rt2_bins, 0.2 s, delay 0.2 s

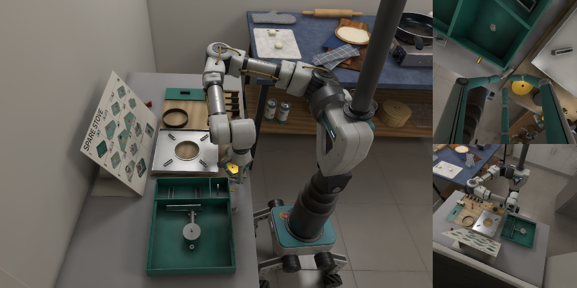R 381 -16 29, -4 -13 -99, 0 -99 13, 28, tips 0 -20 199, 18 10 200, -18 11 199. Base. Camera 552 634 963, -9 -66 -75, -100 9 4

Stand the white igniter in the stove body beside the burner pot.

0 129 132 128 128 128 128 214 128 128 128 128 128 128 128 128 128 128 128 128
